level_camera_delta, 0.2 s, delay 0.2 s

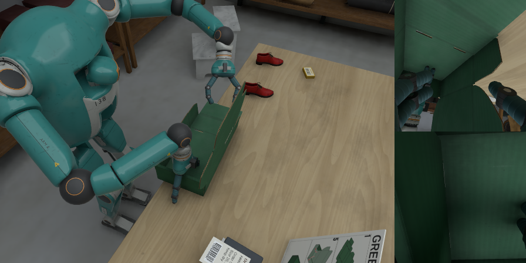R -54 862 532, 2 100 -2, 39 1 92, 126, tips 0 -82 141, 12 82 142, -12 81 143. L 86 746 812, -2 73 -68, 100 7 4, 72, tips 0 45 145, 12 -44 146, -12 -43 146. Base. Camera 1674, -1 75 66, 100 1 0

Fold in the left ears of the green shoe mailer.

R499511499497500502500t500500500i500491505m500500500 L542546493491498514508t500504500i500496500m500495500 B500500500
